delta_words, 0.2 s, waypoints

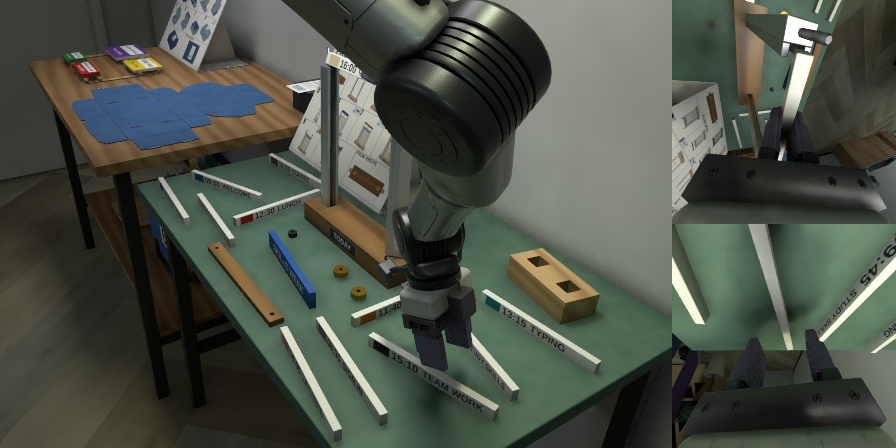R 155 544 613, 21 96 -20, 68 0 73, 50. L 69 270 966, -29 94 -18, -79 -34 -51, 11. Camera 1337, 0 50 87, 100 -1 0

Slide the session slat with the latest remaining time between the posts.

R left 29 down 21 away 28 tipaway 9 tipleft 9 close 18 L right 5 down 4 tipaway 0 close 11
